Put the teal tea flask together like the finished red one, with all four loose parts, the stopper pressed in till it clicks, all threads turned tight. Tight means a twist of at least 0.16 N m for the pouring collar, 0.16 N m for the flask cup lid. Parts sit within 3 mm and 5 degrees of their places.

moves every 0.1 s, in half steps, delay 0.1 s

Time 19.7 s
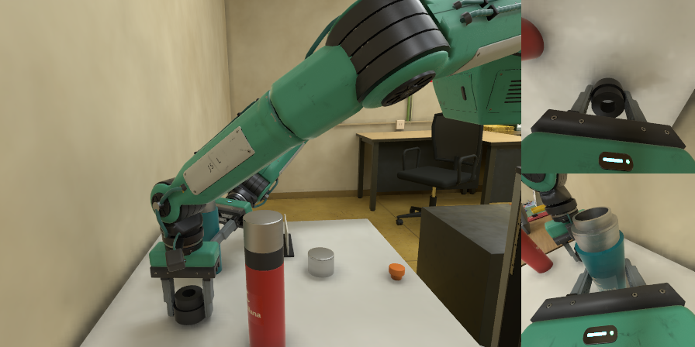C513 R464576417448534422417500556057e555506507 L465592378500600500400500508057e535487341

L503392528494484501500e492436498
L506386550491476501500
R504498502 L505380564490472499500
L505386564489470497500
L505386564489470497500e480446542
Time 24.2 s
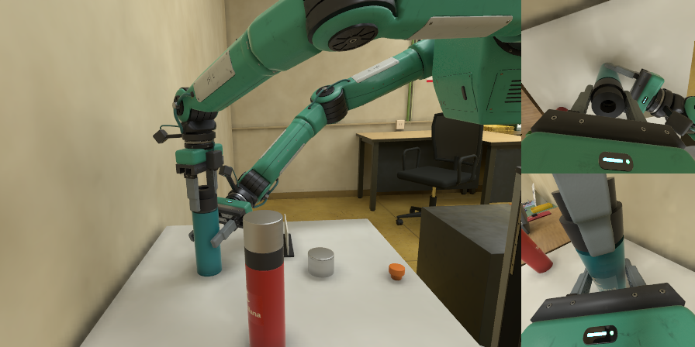C513 R464576417447534422417499556057e555506507 L468557420500600501552500585057e527471354

L504506500498610501500
L503506498498584501500
L502506499498556501500
L502506499498542501500
L502506499498540501500
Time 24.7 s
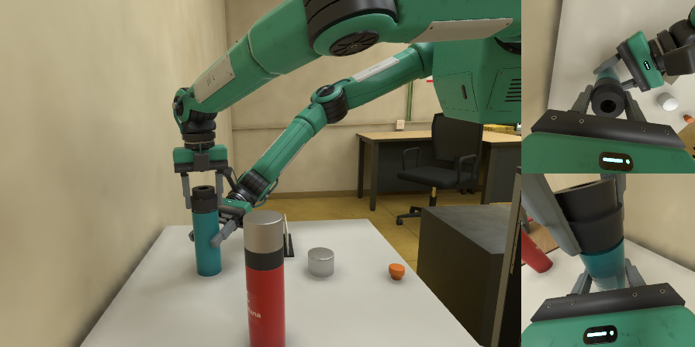C513 R464576417448534422417500556057e556506507 L468557420500600501599499514057e527473354

L503506498498540501500e499502505
L503506498498544501500
L502504499498570501500
L502504499498592501500e499508505
L502504499499582503500
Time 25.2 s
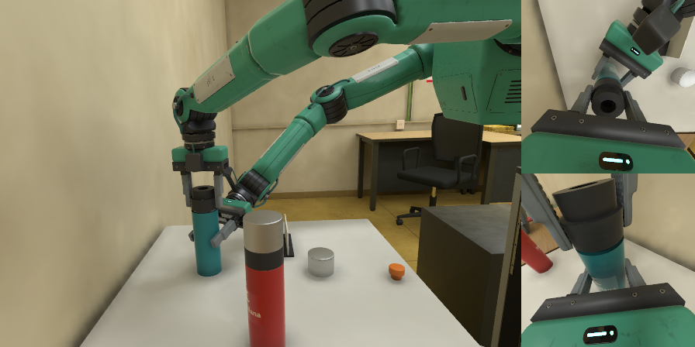C513 R464576417448534422417500556057e555506507 L468557420501600500596499472057e527473354

L502504499499554503500
L502504499499542503500
L502504499499540503500e499500505
L502504499499540503500
L502504499498544501500
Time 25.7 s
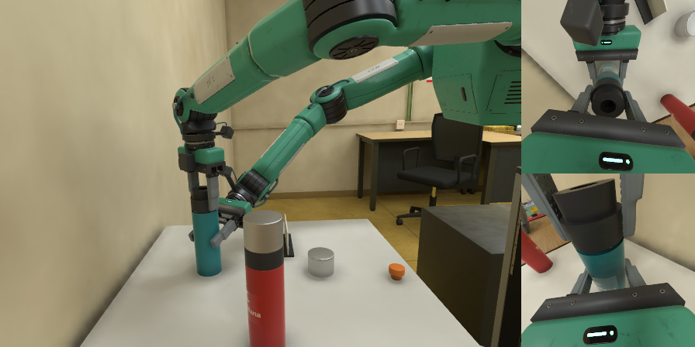C513 R464576417447534422417499556057e555506507 L468557420501600500567500426057e528473354

L502502499498570501500
L502502499499598503500e499506503
L502502499499612503500
L500502500500614500500e500502504
L501502502500602500500
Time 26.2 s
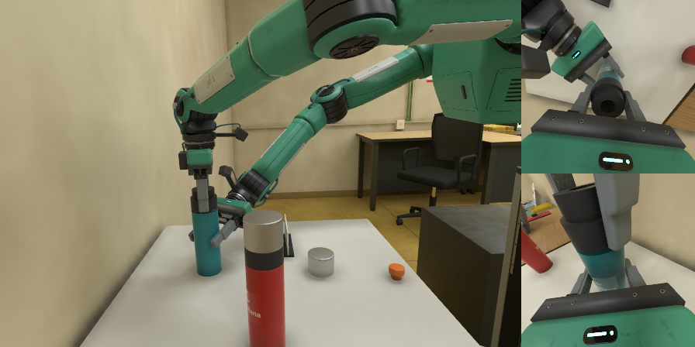C513 R464576417448534422417500556057e556506507 L468557420500600500501500400057e528473354

L503500501498586501500
L503500501500550500500
L503500501500518500500
hold
hold
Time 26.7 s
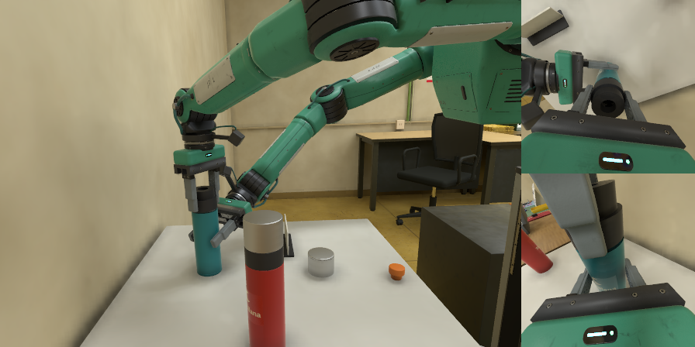C513 R464576417448534422417500556057e555506507 L468557419500600500443500418057e528474354

L503500501500500500513
hold
hold
hold
L501498502500494500500
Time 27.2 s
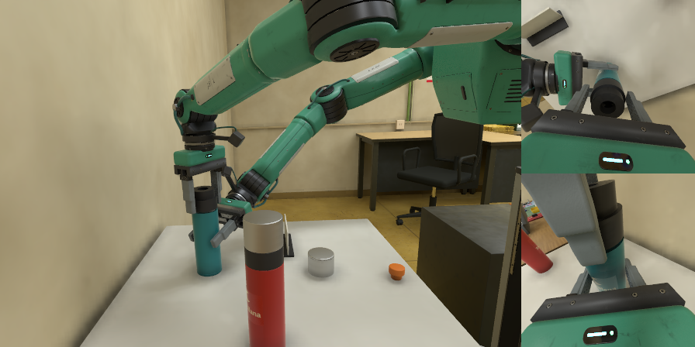C513 R464576417448534422417500556057e555506507 L468558419500600500443500418070e528474353

L501498502500462500500
L504498502500424500500e496500509
L504496502500398500500
L504496502499388503500e499498505
L503498501498382501500
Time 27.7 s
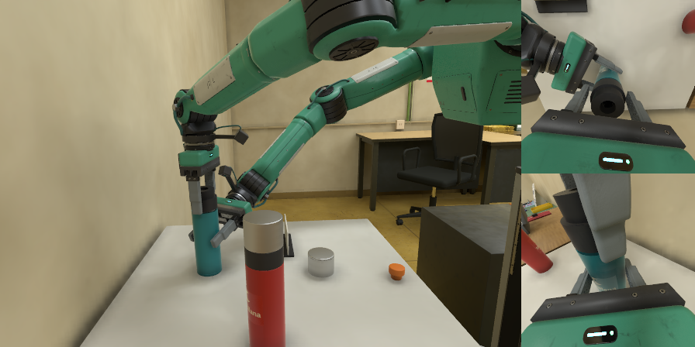C513 R464576417448534422417500556057e555506508 L468557420500600500489500401070e528474354

L503498501500382500500e498498508
L503498501501382502500
L501498502501380502500e496496509
L501498502500380500500
L501496502500380500500
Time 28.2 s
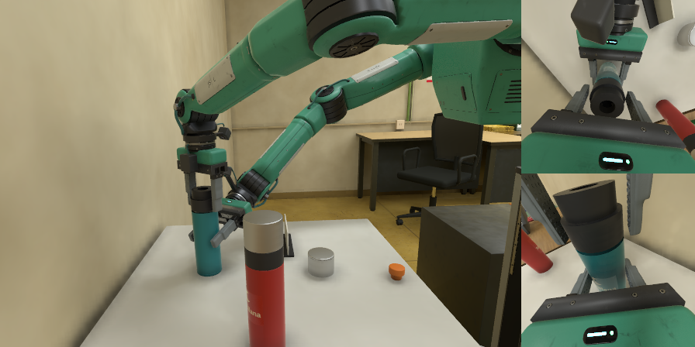C513 R464576417448534422417500556057e555506507 L468558419500600500584500446070e528472354

L503498501500380500500e500500504
L503498501501380502500
L504496502500382500500e498498508
L504498502502384499500
L501498502500394500500
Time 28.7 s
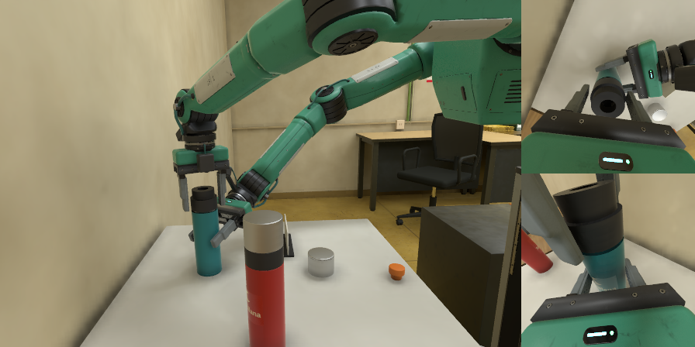C513 R464576417448534422417500556057e555506507 L468557419500600500585500552070e527472354

L503498501500412500470e498498508
L504498502500448500500
hold
hold
L503498501501506502500
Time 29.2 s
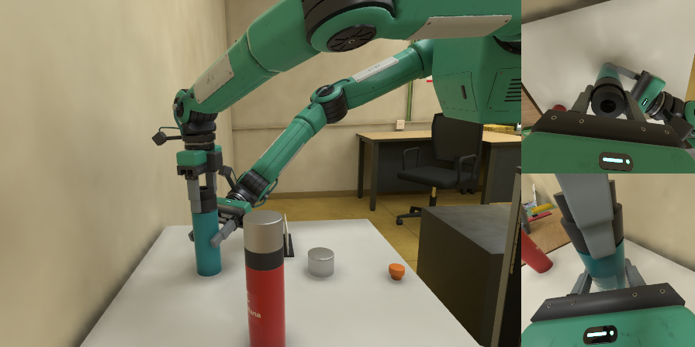C513 R464576417448534422417500556057e556506507 L468558420500600500537500593057e527471355

L503498501500538500500
L503498501500576500500
L503498501500600500500e497508506
L503498501500614500500
L503498501500618500500e499504505
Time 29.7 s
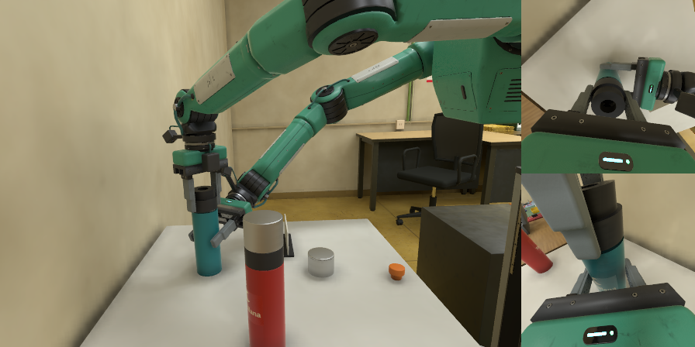C513 R464576417447534422417500556057e556506507 L468558419500600500577500564057e527472354

L503498501497618499500
L503498501497618499500
L503498501497620499500e500510504
L503498501499620498500
L504498500497622499500e498504508
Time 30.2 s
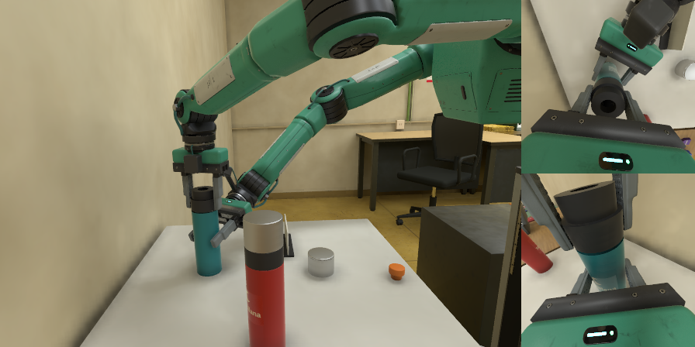C513 R464576417447534422417500556057e556506507 L468558419500600500592500460057e528473354

L504498500498620501500
L504498500497618499500e498502508
L503498501497620499500
L503498501497618499500e498506508
L504498500498606501500
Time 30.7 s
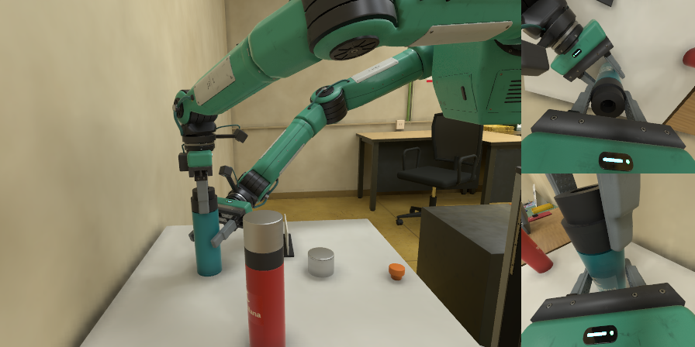C513 R464576417448533422417500556057e556506507 L468558420500600501503501400057e528474354

L504498500498588501500e496504509
L503498501498552501500
L503498501498518501500
hold
hold
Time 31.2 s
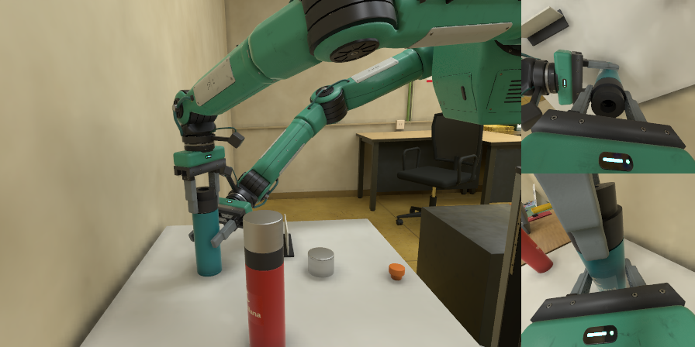C513 R464576416448534422417499555057e556506507 L468558420500600501443501418057e528474354

L503498501498500501513
hold
hold
hold
L503496501498478501500
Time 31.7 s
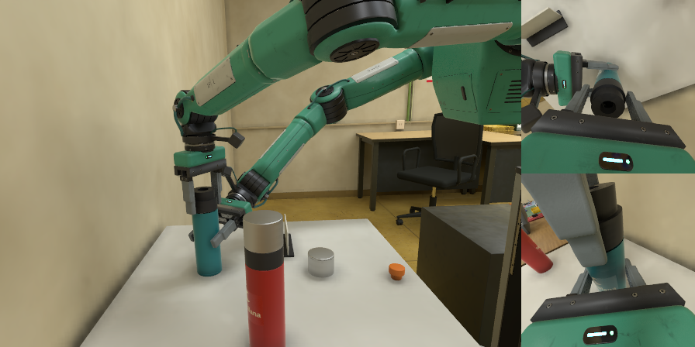C513 R464576417448534422417500556057e555506507 L468558419500600500442500418070e528474354

L503496501500442500500
L501498502500412500500e498502508
L501498502500394500500
L502496503501386502500e496494509
L503498501501382502500
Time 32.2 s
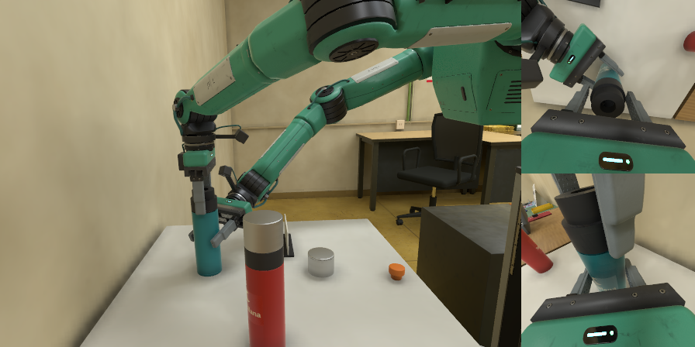C513 R464576417448534422417500556057e555506507 L468558420500600500508500400070e528474354

L503498501500382500500
L503498501500382500500e498500508
L503498501500382500500
L504498502500384500500
L503498501500384500500e496502509
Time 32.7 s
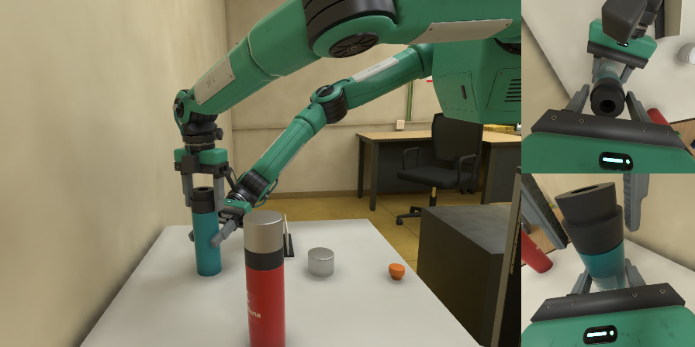C513 R464576417448534422417500556057e556506507 L468558419500600500593500464070e528473354

L503498501500384500500
L502496503500384500500e498500508
L503496501500384500500
L503498501501382502500e499496505
L503500501501382502500
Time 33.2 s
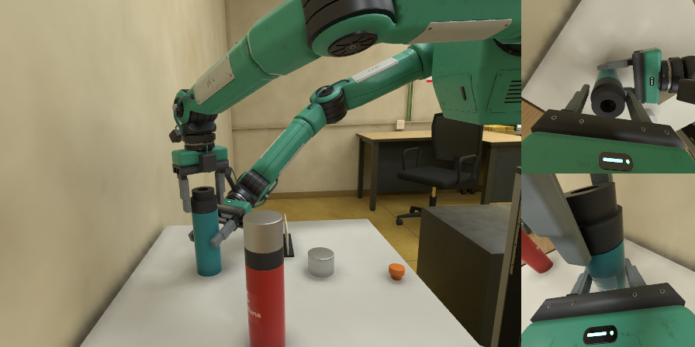C513 R464576417448534422417500556057e555506507 L468558419500600500575500566070e527472354

L502496503500390500500e495498512
L504498502500402500500
L501496502500430500470
L503496501500466500500
L503498501
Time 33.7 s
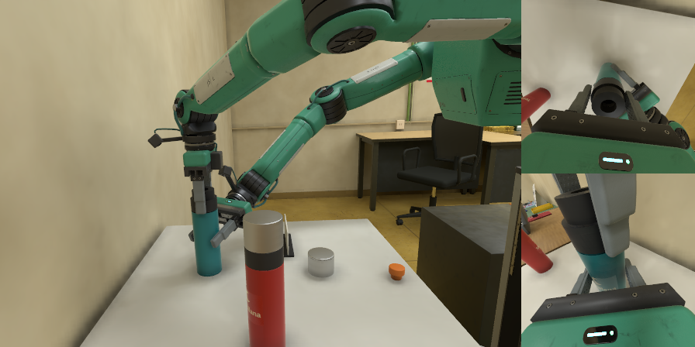C513 R464576417448534422417500556057e555506508 L468558419500600500501500600057e527471355

hold
L503498501500522500500
L503498501500558500500e499504505
L503500501500588500500
L503500501500606500500e499506505
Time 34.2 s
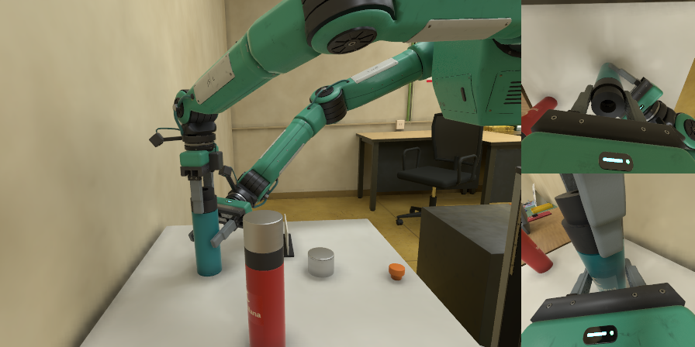C513 R464576417448534422417500556057e555506508 L468558419500600500528500596057e527471354

L503500501500614500500
L503500501500616500500e499506505
L503500501497618499500
L503500501497616499500
L503500501497616499500e498506508
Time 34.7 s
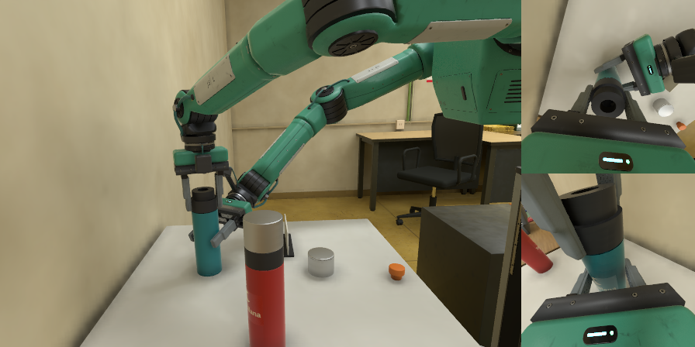C513 R464576417447534422417500556057e556506507 L468558420500600500598500521057e527472354

L504500500498616501500
L503500501498616501500e496504509
L503500501497618499500
L503500501497618499500
L504500500498618501500e499506505
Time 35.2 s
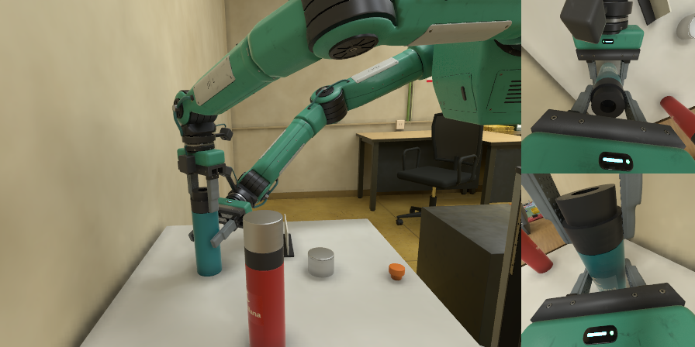C513 R464576417447534422417500556057e556506507 L468558420500600501563500423057e528473354

L504500500498610501500
L503500501498596501500
L503500501498578501500e496506509
L503500501498558501500
L503498501498540501500
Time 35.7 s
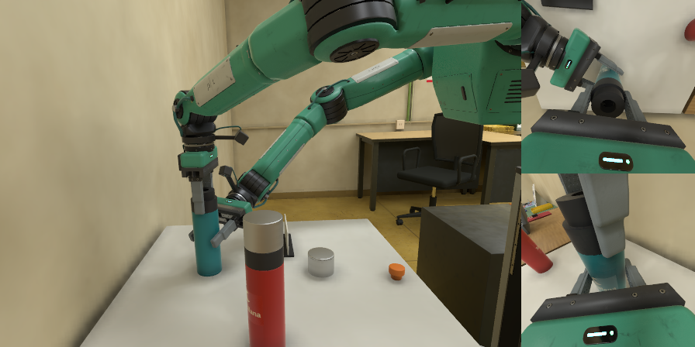C513 R464576417447534422417500556057e556506507 L468558420501600501481501402057e528474354

L503498501498526501500
L503498501498514501500
hold
hold
L503498501498502501515
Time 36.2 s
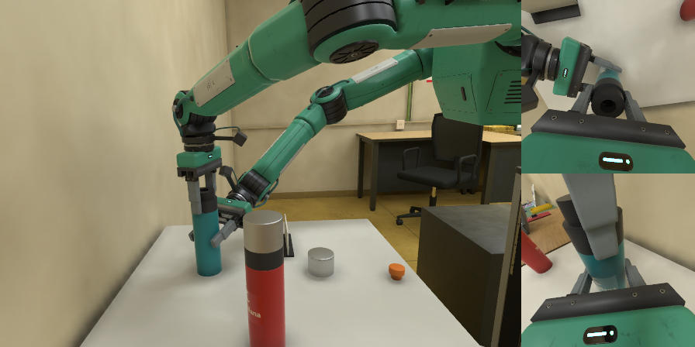C513 R464576417447534422417500556057e556507508 L468558420501600501466501406057e528474354

hold
L503498501
hold
L503496501
L503484501
L503468501
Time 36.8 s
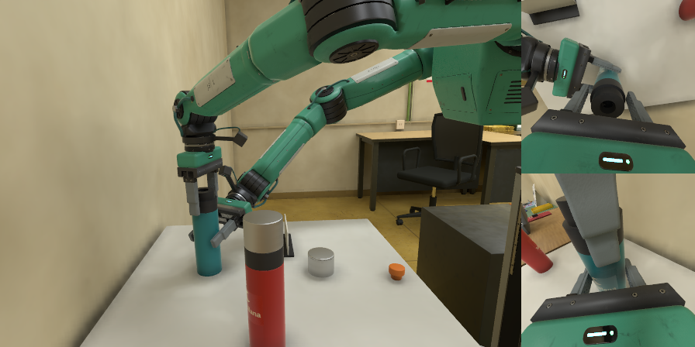C513 R464576417448534422417500556057e555506508 L468558419500600500465500406072e528474354

L505442501e499470498
L513426499500498500500
L544434495500496500500
L578460491500492500486
L603486486500490500500e527484440
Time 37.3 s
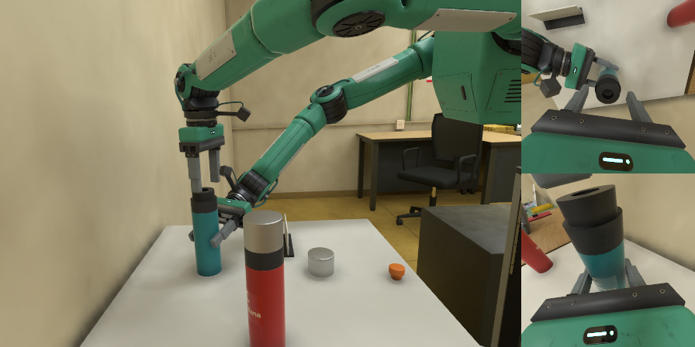C513 R464576417448534422417500556057e556506507 L472544419500600500466500406072e529467349

L620508483500490500500e528492444
L623528484500490500500e528506449
L621540485499488498500e527516452
L618542484499488498500e526520457
L618544484499488498500e524520465
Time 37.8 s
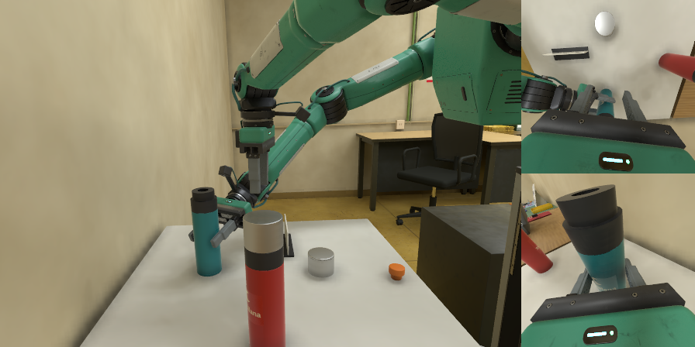C513 R464576417447534422417500556057e555506507 L502548414499600500476500403058e537466333

L618546484499490498500e521524469
L619546486500490500500e520526472
L619544486500488500500e520530474
L616542485500488500500e518534480
L618544484501490497500e518536483
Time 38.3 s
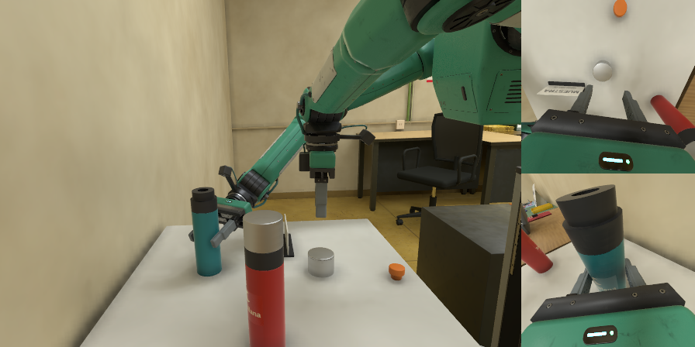C513 R464576417447534422417500556057e556506507 L534560410499600500486500401058e544472324

L618544484501490497500e515538486
L614544484500492500500
L604542488500494500500
L576548490
L545554494500498500500
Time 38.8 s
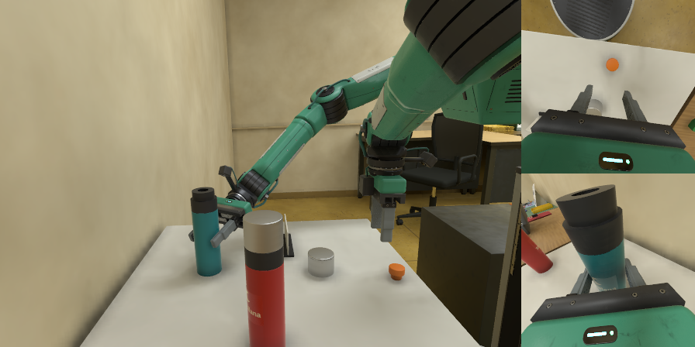C513 R464576417447534422417500556057e556506507 L564572405500600500495500400058e548483321

L520544498
L507530500
L501516502
L501506502
hold
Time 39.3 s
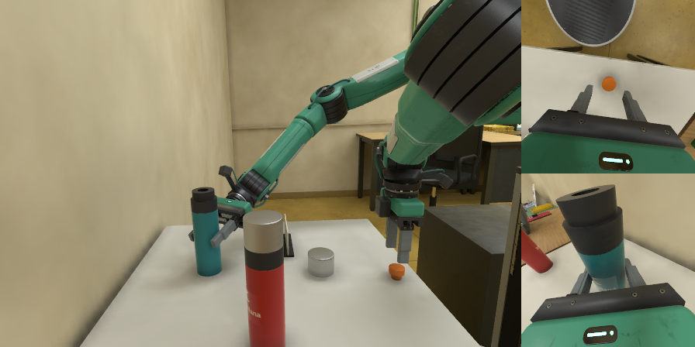C513 R464576417447534422417500556057e556506507 L569582404500600500496500400058e549491322

hold
L503510501
L504522500
L507536500497500499500
L507542500
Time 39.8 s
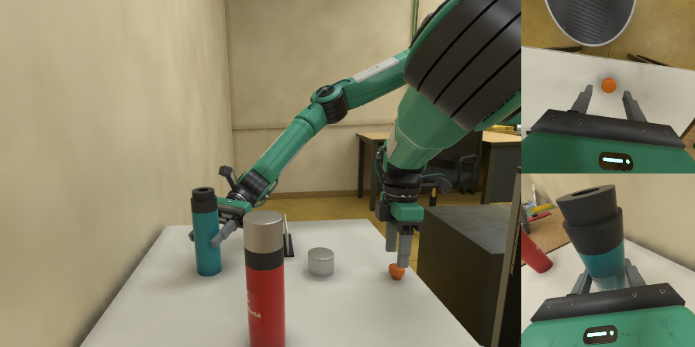C513 R464576417447534422417500556057e556506507 L570585404500600500496500400058e549492322

L504536500
L502520499500500500460
L503508501500500500460
L503502501500500500460
hold
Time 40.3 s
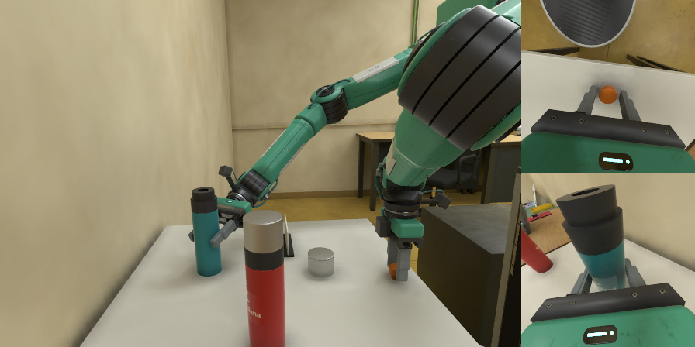C513 R464576417447534422417500556057e556506507 L570593404500600499496499400033e549497325

L501496502
L501486502e494488501
L501470502
L499444503500496500500
L490424503500490500500
